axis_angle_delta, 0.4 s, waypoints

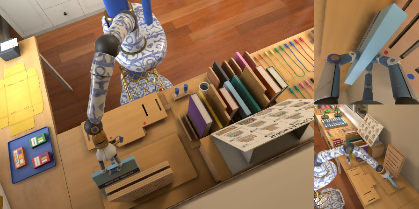R 687 -333 127, 60 -5 -80, 80 0 60, 19, tips 0 -26 146, 7 11 141, -6 11 141. Base. Camera 929 -125 1129, -42 9 -90, 39 92 -9

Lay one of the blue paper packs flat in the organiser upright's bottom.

position: -1.6 0.1 -2.0; rotation: 0.67 0.48 0.56 3.5; gripper: 2.0; thumb: 0.0 -0.1 -0.1; index: -0.1 -0.1 0.0; middle: -0.1 0.0 0.0
base: 0.0 0.0 0.0
